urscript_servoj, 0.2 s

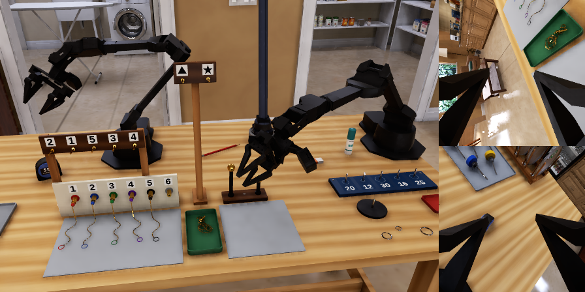R joints -92 -42 135 31 54 102, 135 -726 1045, 39 -56 -73, -50 -79 34, 66. L joints 54 46 45 1 32 104, 480 -122 990, 47 -68 -56, -52 29 -80, 62. Camera 1180 -214 1477, -87 4 -49, 5 100 -1
servoj([-1.6064, -0.7376, 2.3639, 0.5380, 0.9423, 1.7797]) # right
rq_move(0) # right
servoj([0.9508, 0.8059, 0.7937, 0.0183, 0.5656, 1.8132]) # left
rq_move(14) # left

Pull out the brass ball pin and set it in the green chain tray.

servoj([0.9382, 0.7199, 0.8927, 0.0200, 0.5910, 1.8118]) # left
rq_move(1) # left
